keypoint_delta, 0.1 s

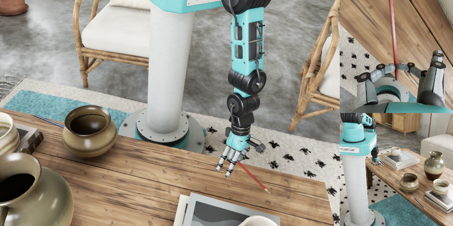R 286 725 565, 12 96 -25, -77 -7 -63, 4, tips 0 -10 107, 19 75 117, 0 8 109, -19 77 116. Camera 1158, 5 67 74, 100 -8 0

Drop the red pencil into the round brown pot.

R487470501487503502492504510t500502499i500503498m500497498r500502499
